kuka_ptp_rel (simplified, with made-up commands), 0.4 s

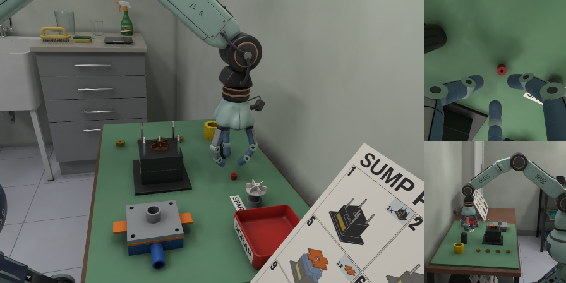R joints 0 37 81 0 52 92, 562 -1 73, 0 0 -100, -4 -100 0, 37, tips 0 -26 147, 23 13 147, -23 13 147. Torso joints 235. Base. Camera 331 -611 435, 26 86 -45, 96 -26 6

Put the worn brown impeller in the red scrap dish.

PTP_REL {A1 -1.66, A2 -13.56, A3 12.75, A4 -0.03, A5 1.17, A6 12.70}
GRIP(35.1)
SET_thumb({thumb_x 0.0, thumb_y 1.3, thumb_z 0.6})
SET_index({index_x -0.9, index_y 0.2, index_z 0.2})
SET_middle({middle_x 1.5, middle_y 0.1, middle_z 0.1})
